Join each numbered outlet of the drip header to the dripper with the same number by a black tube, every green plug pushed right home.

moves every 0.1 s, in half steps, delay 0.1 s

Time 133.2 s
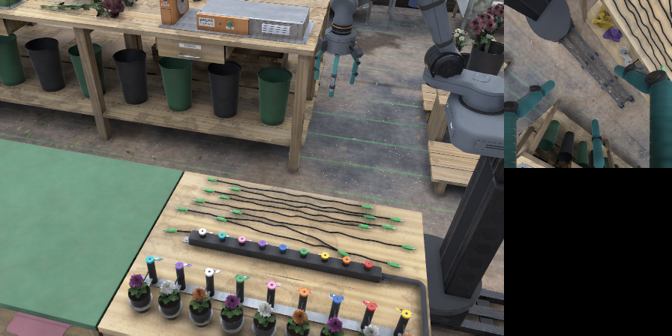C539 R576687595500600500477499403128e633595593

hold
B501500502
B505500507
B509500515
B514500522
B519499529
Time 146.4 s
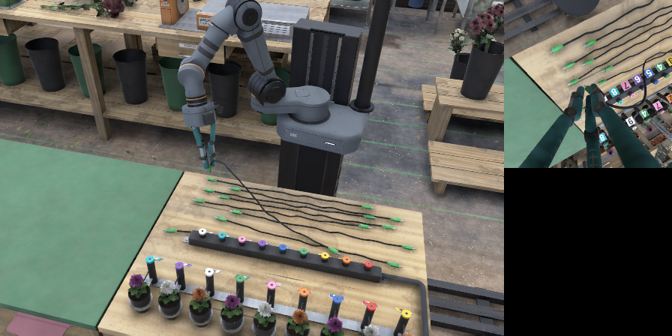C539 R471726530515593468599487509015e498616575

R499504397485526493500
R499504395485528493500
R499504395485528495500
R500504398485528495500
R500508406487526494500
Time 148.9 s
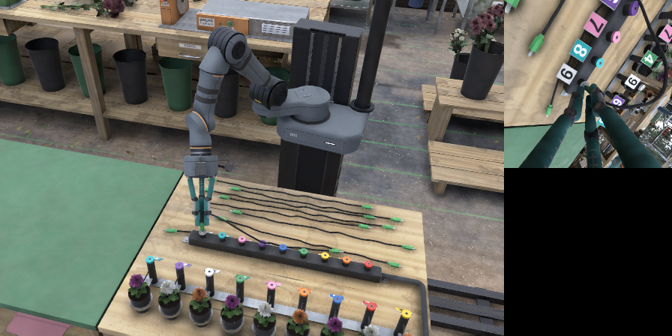C539 R470742483503582442590473465015e487630546

R503540503510498501500
R503542503511498499500
R503538503
hold
R503536503
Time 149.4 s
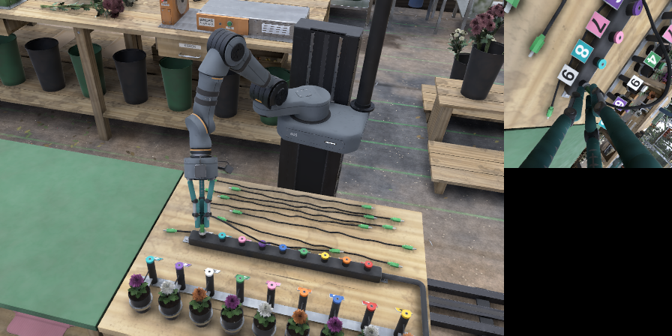C539 R470743483503582443590473465015e486631545

R501524503509500499500
R501512503504500499500
R502502501500498500500
R500494500497498501500
R500492500
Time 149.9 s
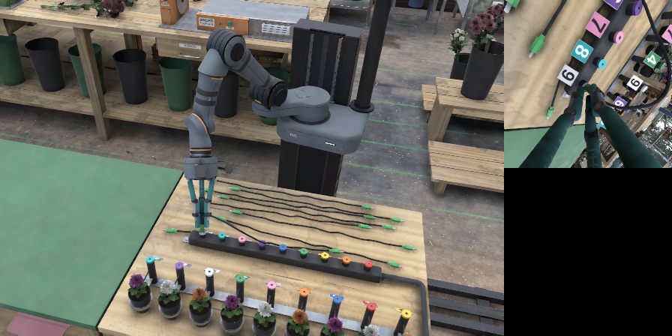C539 R470743483503582442590473466015e487631546

hold
hold
R500494500498500499511
R500496500
hold
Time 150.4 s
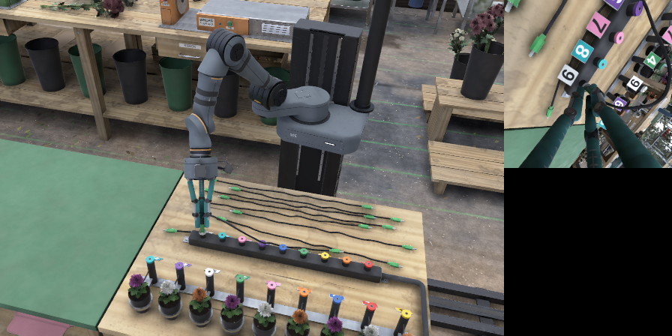C539 R470743483503582443590473466015e487630546

R501500504
R501492509503502499500
R503476518
R513460527506506495500
R522452532510510488500
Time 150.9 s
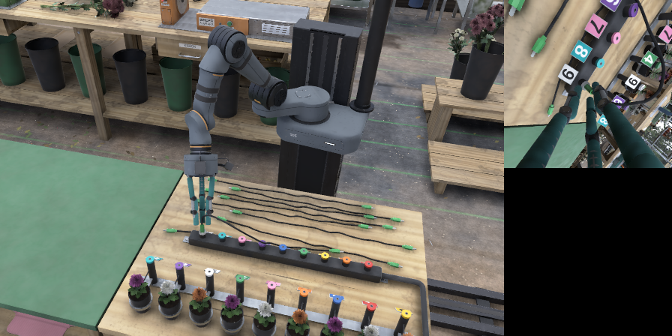C539 R470740484503582443590473465026e488628548

R534456525515516484500
R543464517519520481500
R548476509522522477500
R549484503522524477500
R548490500522524477500
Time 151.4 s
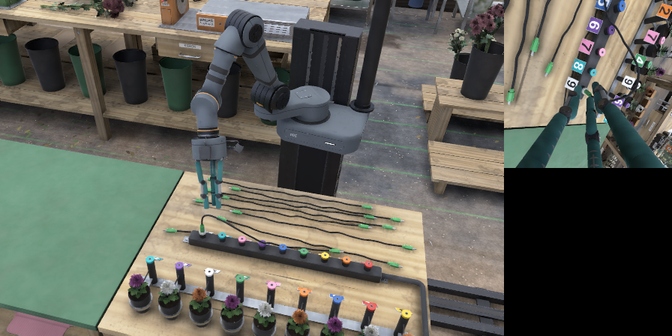C539 R480728490508589454577465446026e503618552

R549492498522524477500
R547492496522524477500
R547492496521522479500
R547494496521522479500
R550494495520524477500
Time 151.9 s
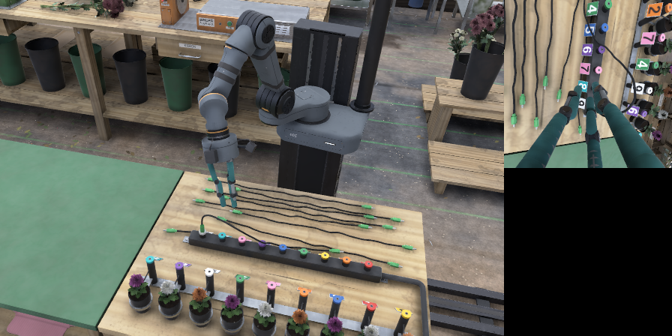C539 R492726489517593468557464427026e508618547

R550496493520524477500
R549498492519522479500
R549500492519522479500
R549500492520524477500
R549502490520524477500
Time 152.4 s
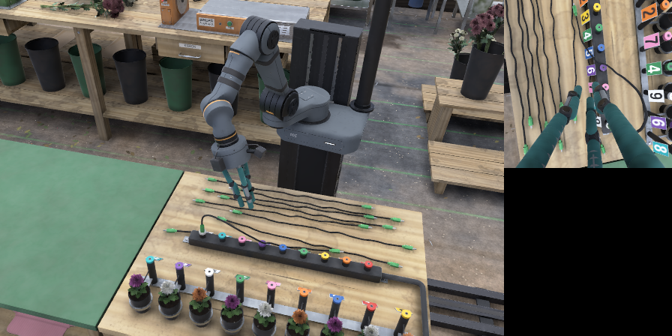C539 R505725488531593480533470411026e510619540

R551504491519522479500
R552504489519522479500
R552506489519522479500
R552510487519524479500
R550510486519524479500
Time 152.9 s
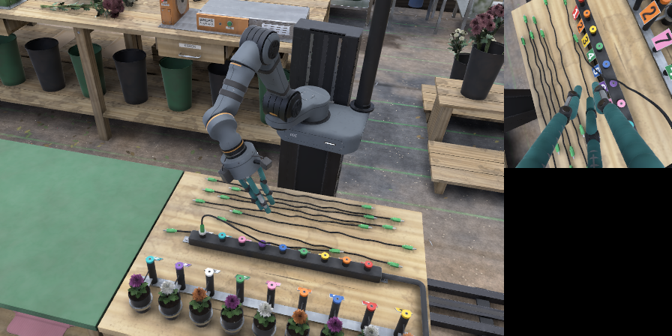C539 R519726485546588489507483402026e510623531

R552512487519522479500
R553514485519522479500
R553516483519524479500
R553518483520524477500
R553520483519522479500
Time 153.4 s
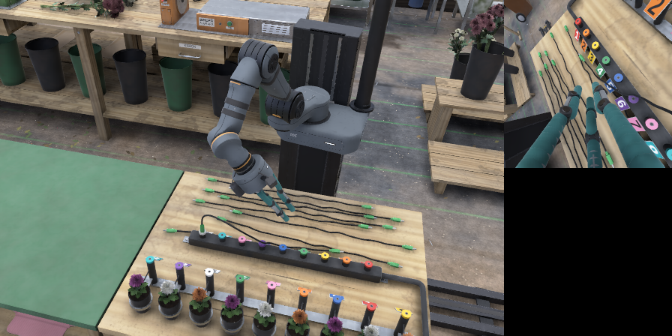C539 R534730481561579493484503401026e509628521

R556522482517522478500
R556526482517524478500
R556530482519524479500
R552538482519522481500
R549548484516520482500
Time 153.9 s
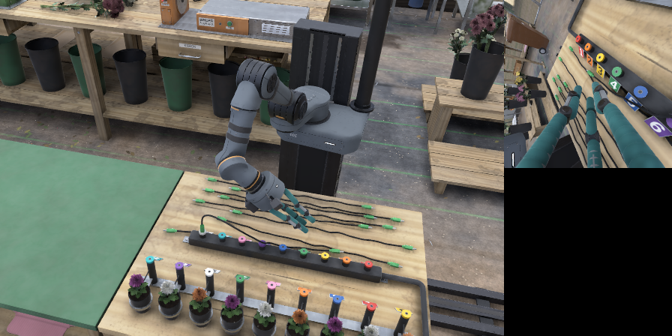C539 R548737476574566491467526409026e508638510

R538550487513516485500
R528546492509512490500
R516536497506508495500
R509526499503506497500
R504512499
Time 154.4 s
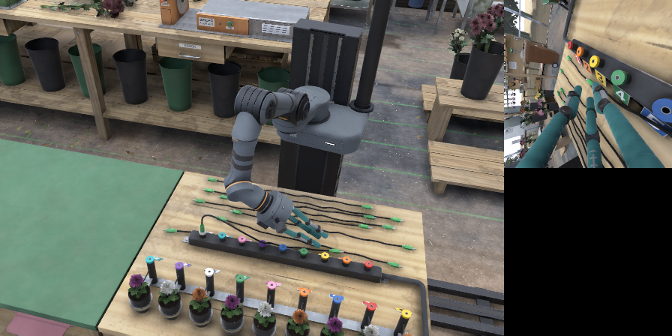C539 R558749473581558488459540418026e507651501

hold
R500500500
hold
R502500501
R510502501
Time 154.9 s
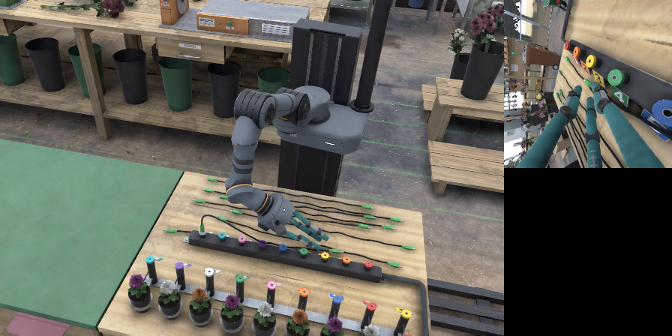C539 R558750473581557487458541419026e507652500

R523504501
R537504501500498500500
R542506500
R536512499
R525516499
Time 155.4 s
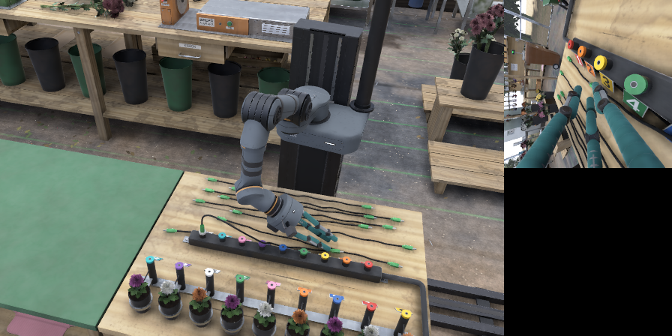C539 R566752473581557488459541418026e512652497

R517516499
R511514499
R506508500
R501502503
R501500511
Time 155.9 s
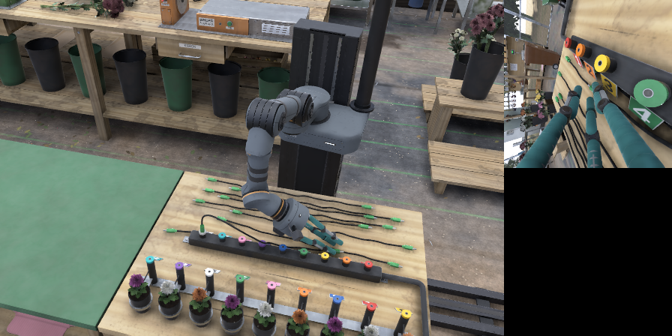C539 R570755473581557488459541418026e514655494

R502500521
R502500526
R502500526
R504500526
R504500526
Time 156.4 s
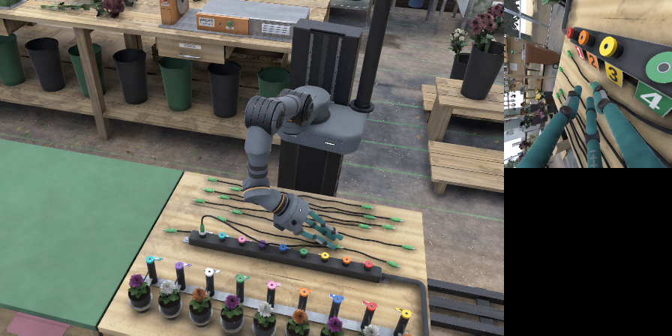C539 R571755479581557488459541418026e513654495

R504500526500498500500
R502500521
R499500502
R498500480
R497500470
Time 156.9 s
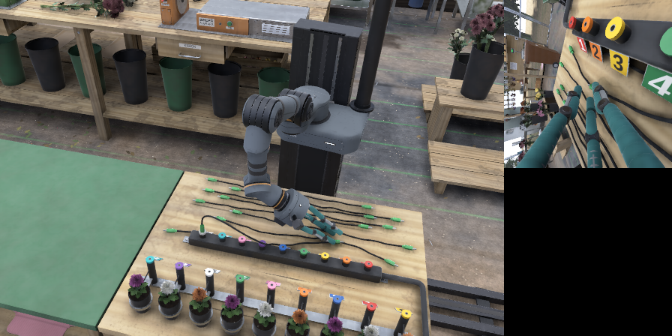C539 R571755483581557488459541418026e512654496

R496500467
R496500467
R495502469
R496504480
hold
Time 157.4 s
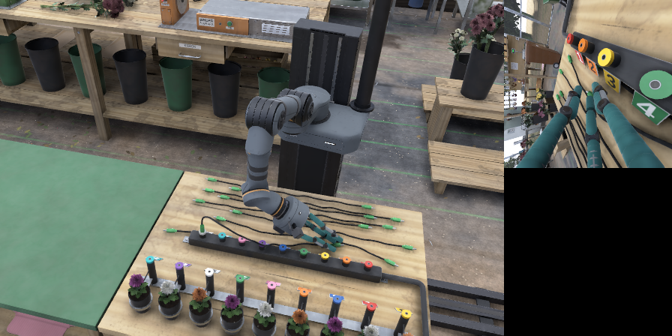C539 R570755474581557489460541418025e514655495

R501502504
R501504511
R501508509
R499510504
R500512500
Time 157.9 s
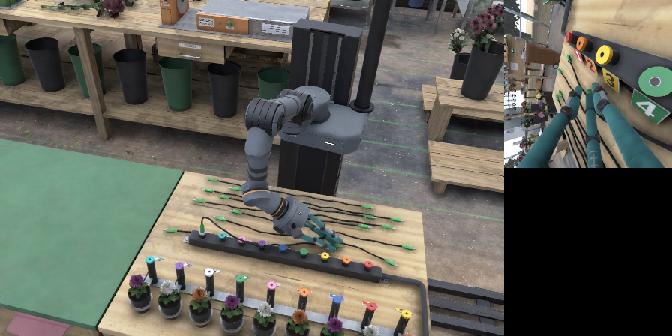C539 R570756476581557489460541418024e514655494

R499514497
hold
hold
R500502500
R500502500499500502473
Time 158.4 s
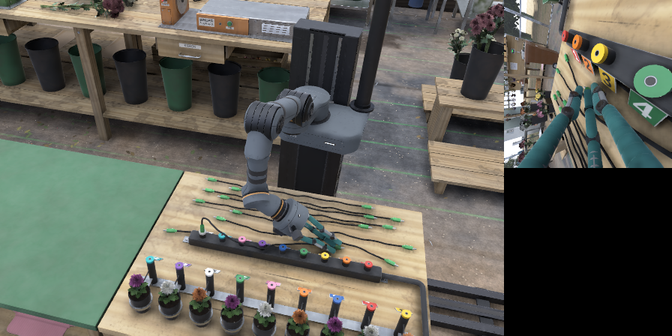C539 R570758476581557489460541418021e513657494

R500502500
hold
hold
hold
hold
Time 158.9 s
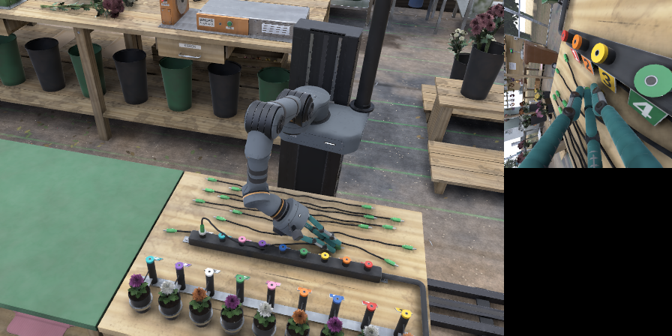C539 R570758476581557488459540418018e514657494

hold
hold
hold
hold
hold
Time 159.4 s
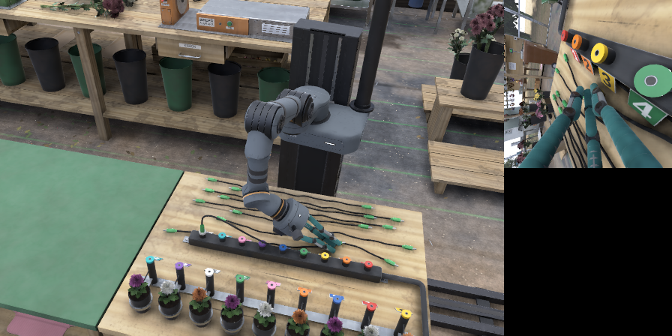C539 R570758476581558488459540418017e514657494

hold
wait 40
R500500500500500500510
R500500500500500500508
hold
hold
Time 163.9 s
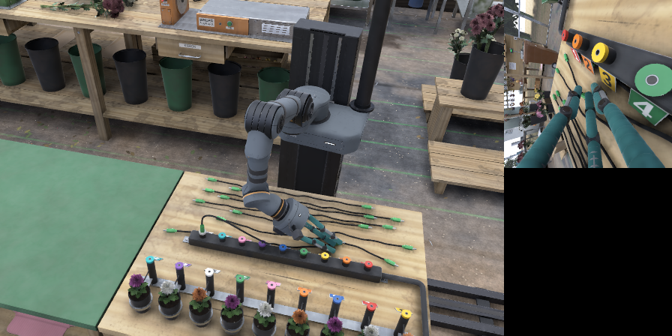C539 R570758476581557488459541418027e514657494

R500500500500500500495
R496490501
R489478501
R475468499
R463466497
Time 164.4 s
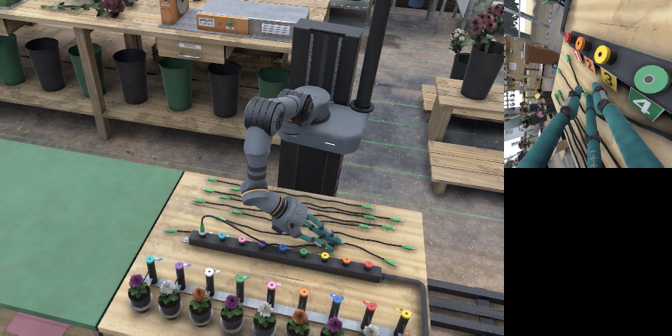C539 R569755476581558488459540418025e513655495

R456474495
R454484492
R463490493
R475492494
R489496496
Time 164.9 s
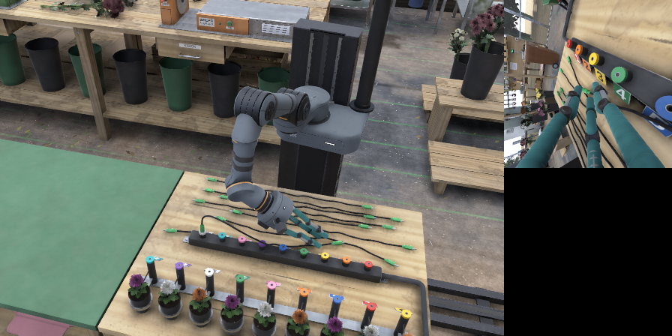C539 R558749474581557488459540418026e507651500

hold
hold
hold
R503502505502492501500
R505504510502482501500
R508508515500476500500
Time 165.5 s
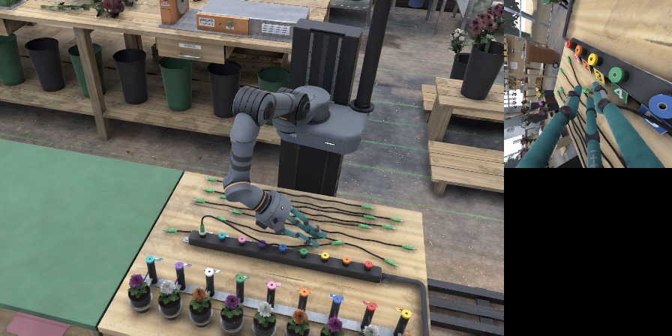C539 R557749474581558490461541417026e506651501

R509508518500474500500
R510506516500476500500
R507504511500484500500
R503504505500492500500
hold
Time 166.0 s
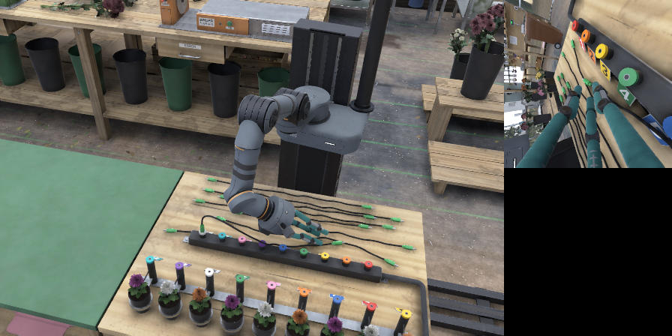C539 R559750478581558507479541411026e509655497

R500500500
hold
R502500501
R515500500
R529502503
R543504503
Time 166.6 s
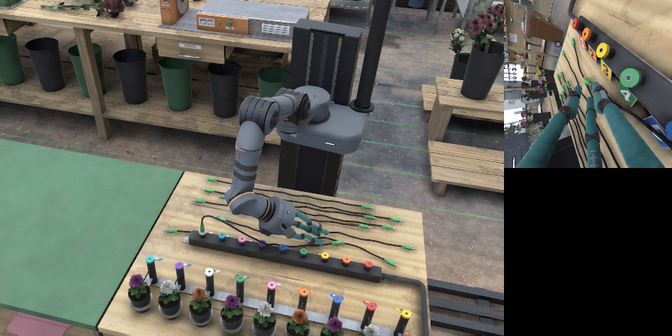C539 R560751478581558508480541411026e510655497

R547504502
R543510503
R532514504501500498500
R520516502
R513514500
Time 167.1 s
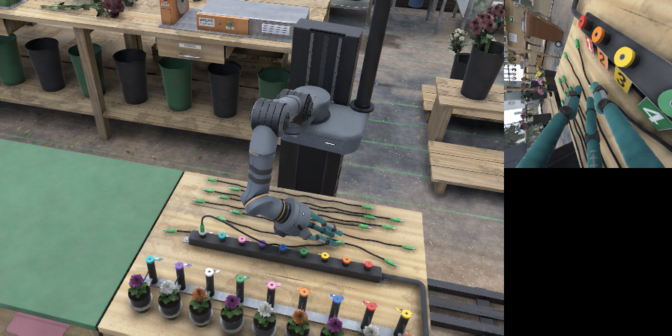C539 R571753479582557508480541411026e517655493

R506510500
R503504499
R499500491
R500500485
R502500482
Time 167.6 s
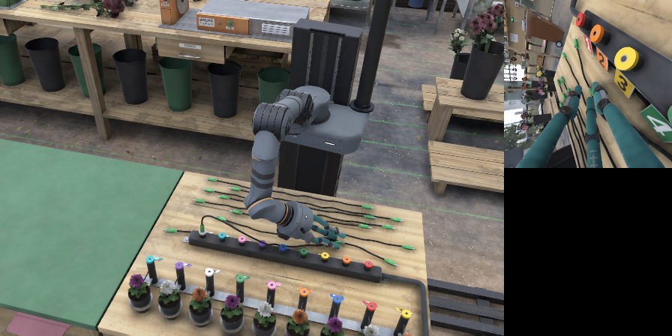C539 R573755478582557508480541411026e518657492

R502500482
R502502482
R502504482
R502504488
hold
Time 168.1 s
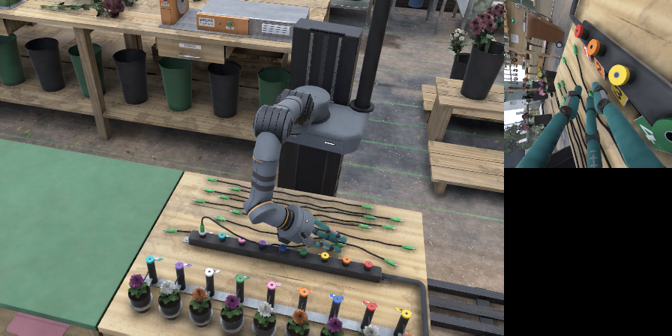C539 R573754474582557508480542411026e520659491

R500504506
R500504513
R501508509
R501510504
R500514500
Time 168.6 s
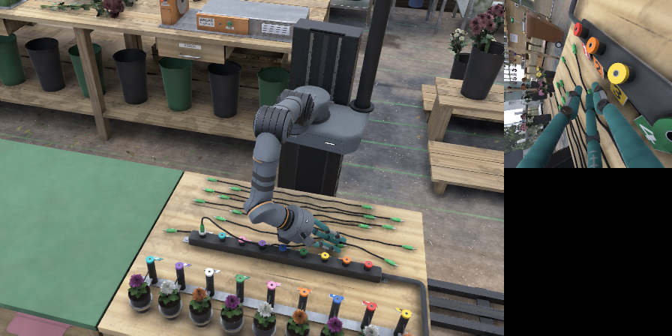C539 R573755475582557508480541411024e519659491

R501514498
hold
R501508498500500500473
hold
hold
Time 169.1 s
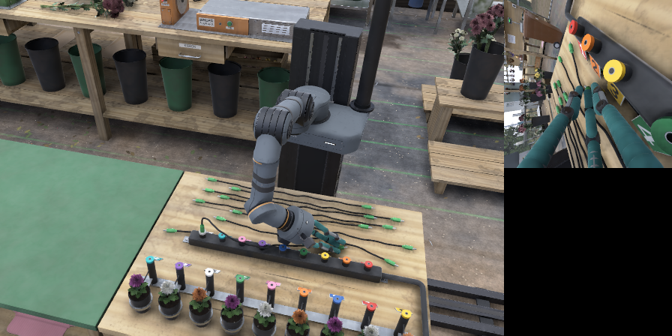C539 R573757475581558507478541411021e519659491

hold
hold
hold
hold
hold
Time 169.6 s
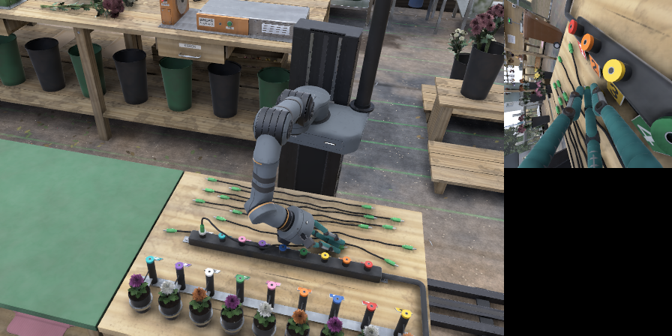C539 R573758475581558507479541411018e519660491

hold
hold
hold
R501500498
hold
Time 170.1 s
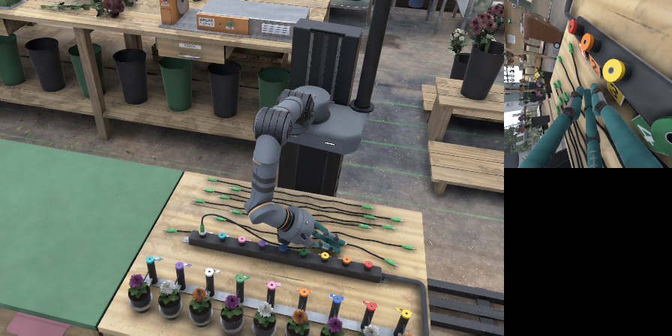C539 R573758475581558507479541411018e519660490

hold
hold
hold
hold
hold
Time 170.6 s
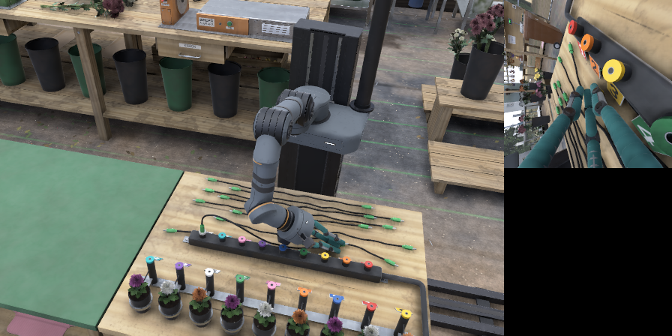C539 R573758475581558507478541411018e519660490

hold
hold
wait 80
R498488499
R492474500501498498510
R475468505501498498507
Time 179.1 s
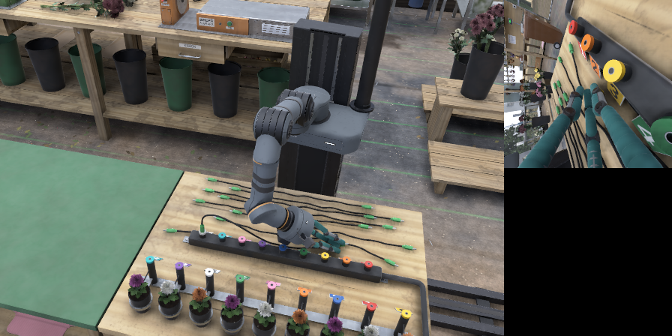C539 R573757475581558507479541411018e519659491

R460470513
R452478512
R454488513500500500496
R465494510
R476496509
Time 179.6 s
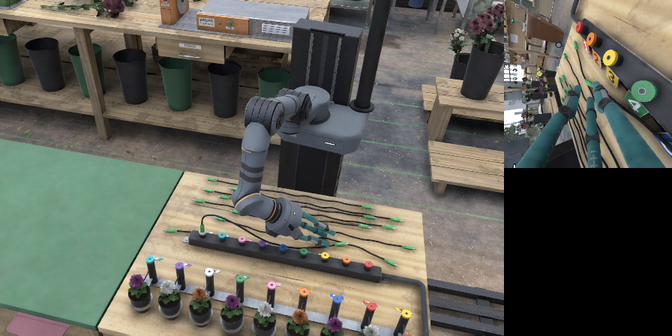C539 R563750477582557507479541411026e512655496

R488498505
hold
hold
hold
R516502497501498504500
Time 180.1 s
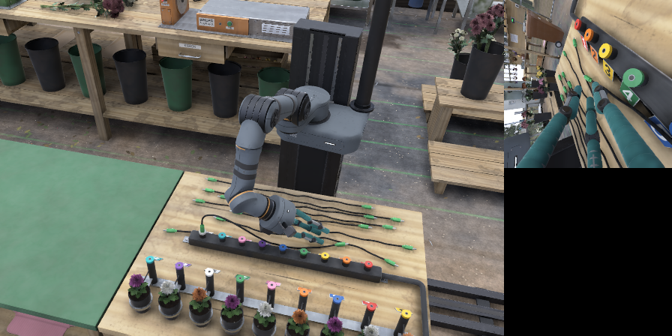C539 R560750478582557508480541411026e510654497

R531502493500498508500
R549502490498498512500
R557502486500498515500
R559504485500498515500
R557504486498498514500
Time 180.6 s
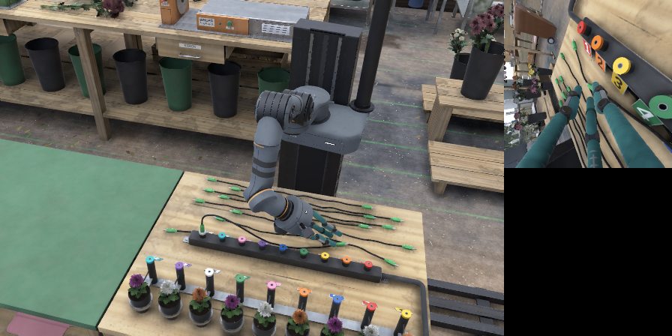C539 R571750476576565509477539411026e520650495

R549508492498498512500
R536514499500498508500
R518518502
R506518502499500502500
R500510500
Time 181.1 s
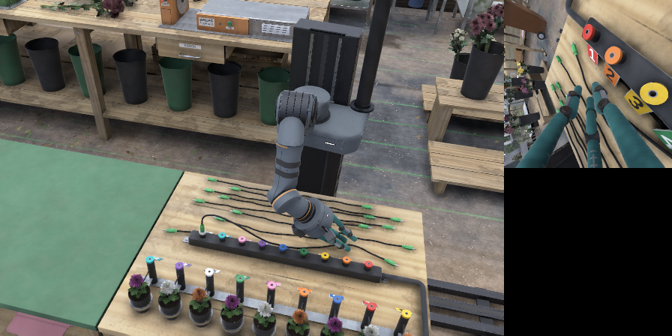C539 R580754475570571510476536410026e532648492

hold
R502502494
R502502486
R503502482
R503502482
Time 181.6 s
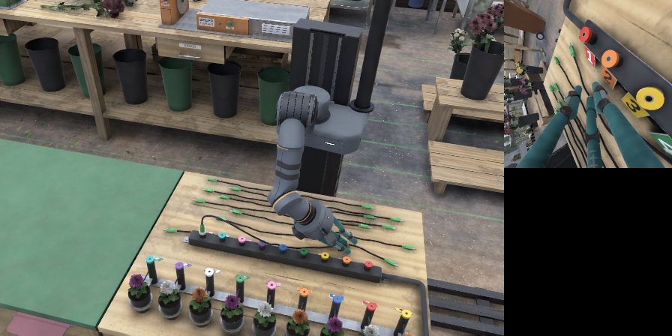C539 R581754473570571510476536410026e533649492

R502502482
R501500484
R501500490
R501498496
R500488500
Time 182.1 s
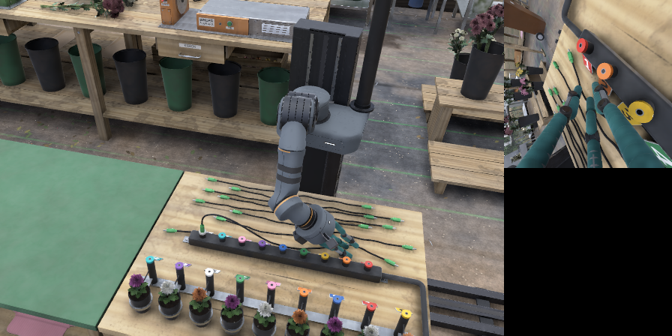C539 R581754469570571510476536410026e534650490

R497480501
R486484504499500496500
R470492508500500492500
R451498510502500486500
R441498515503500484500
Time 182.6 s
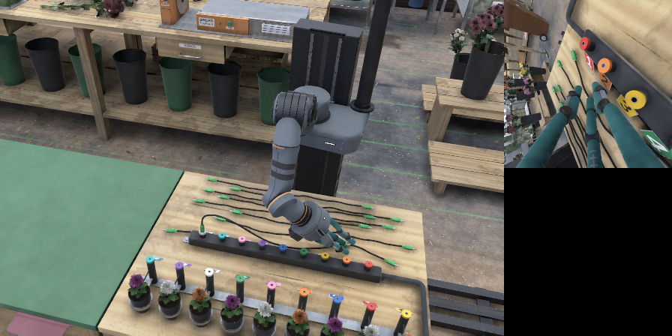C539 R575751471574567510478538410026e527650492

R441498515503500484500
R448498513502500486500
R461498511502500488500
R475500507500500492500
R487500502
